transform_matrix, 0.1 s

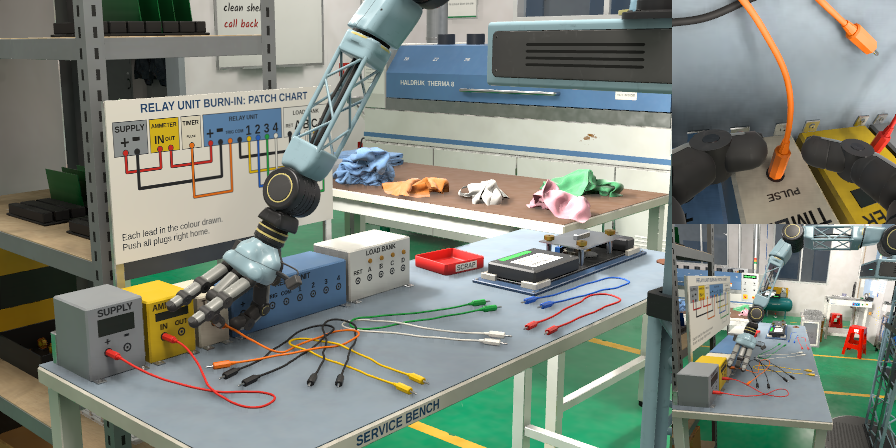R 744 305 44, 18 44 -88, -29 88 38, 23, tips 0 -24 158, 30 125 157, 0 23 160, -30 125 157. Base. Camera -630 1091 571, 78 -59 -21, -61 -79 -1
matrix: -0.940 -0.290 0.178 0.744 -0.188 0.879 0.438 0.305 -0.284 0.379 -0.881 0.044; gripper: 0.023; thumb: 0.000 -0.024 0.158; index: 0.030 0.125 0.157; middle: 0.000 0.023 0.160; ring: -0.030 0.125 0.157
base: 0.000 0.000 0.000

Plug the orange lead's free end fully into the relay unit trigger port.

matrix: -0.929 -0.336 0.157 0.735 -0.239 0.866 0.439 0.302 -0.283 0.370 -0.885 0.054; middle: 0.000 0.022 0.160
